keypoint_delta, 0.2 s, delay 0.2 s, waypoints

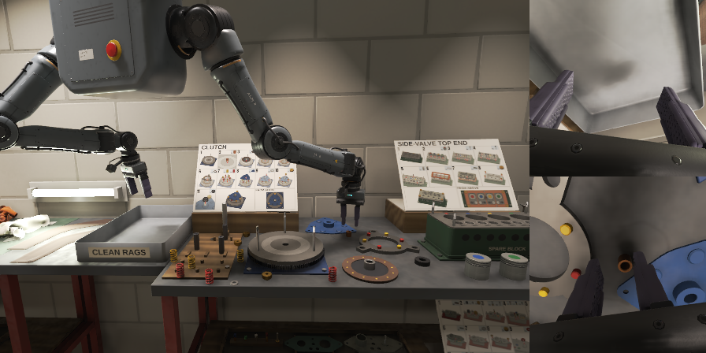R 310 361 1026, 1 100 0, -92 1 40, 35. L -494 252 1106, 12 98 16, -80 0 60, 94. Base. Camera 419, 0 18 98, 100 2 0

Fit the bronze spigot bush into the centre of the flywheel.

R501500499499500498500500499 L501501499499500499499499499 B523507500
